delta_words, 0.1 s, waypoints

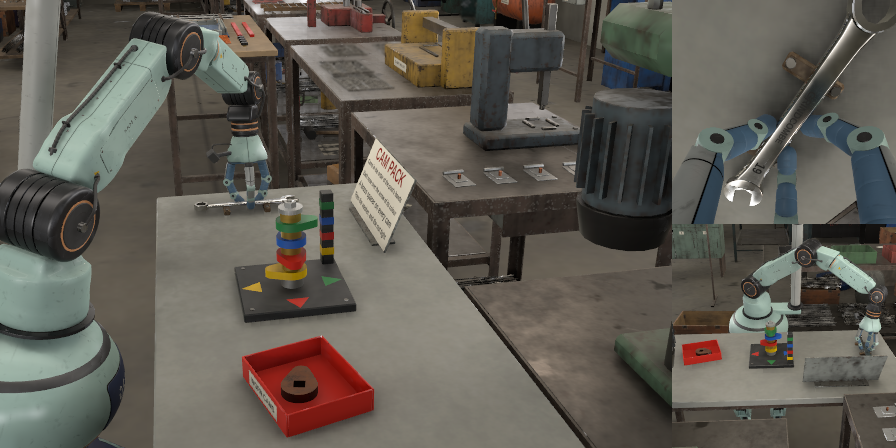R -198 618 1649, 3 99 -11, -21 12 97, 25, tips 0 -16 149, 18 14 147, -18 14 147. Base. Camera 640, 0 38 92, 100 0 0

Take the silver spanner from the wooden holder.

R up 17 close 15t500520489i498488497m502488497 B500500500
